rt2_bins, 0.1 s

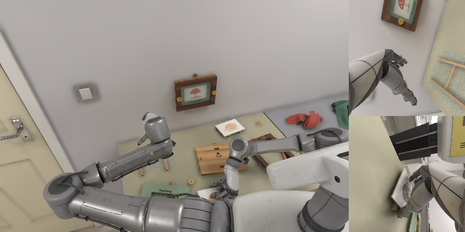R 344 149 16, -19 61 -77, -97 -25 5, 64, tips 10 -4 134, 17 106 135, 7 47 78, -11 44 69. L 532 467 197, 17 56 -81, -98 10 -14, 104, tips 9 10 133, 25 -112 135, 7 -113 135, -11 -113 131. Base. Camera -174 242 898, 76 10 -65, 10 -99 -4

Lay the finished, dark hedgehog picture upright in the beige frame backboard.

0 128 128 128 128 128 128 106 128 130 129 127 127 129 128 128 128 128 128 128 128 128 128 128 128 128 0 128 128 128 128 128 128 128 128 128 128 128 128 128 128 128
